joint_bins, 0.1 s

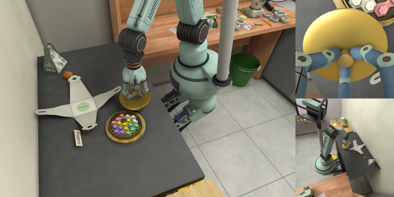R joints -34 7 120 -9 44 78, 310 217 80, 0 0 -100, 79 -62 0, 17, tips 0 -15 146, 15 9 146, -14 9 146. Torso joints 162. Base. Camera 445 844 706, -20 -67 -71, -96 29 0

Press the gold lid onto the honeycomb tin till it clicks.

124 138 113 128 133 143 4 128 128 128 128 128 128 128 128 128 128 128 128 128
